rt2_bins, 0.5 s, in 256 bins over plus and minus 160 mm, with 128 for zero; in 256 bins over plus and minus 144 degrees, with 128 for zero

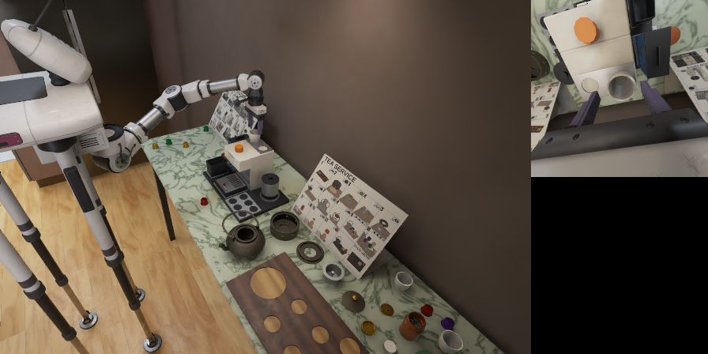R 837 -68 288, 0 0 -100, 1 100 0, 72. Base. Camera 193 -1096 964, 45 64 -62, 84 -54 4

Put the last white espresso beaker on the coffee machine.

0 108 62 150 128 125 128 89 128 128 128
